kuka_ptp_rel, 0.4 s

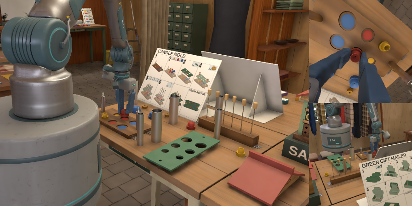R joints -54 51 107 1 22 14, 335 418 53, -1 -1 -100, -64 77 0, 27. Torso joints 283. Base. Camera 60 -791 522, 31 89 -33, 95 -32 3

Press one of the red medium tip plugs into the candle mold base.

PTP_REL {A1 0.03, A2 1.33, A3 -0.58, A4 0.02, A5 -0.76, A6 -0.05}
GRIP(0.0)
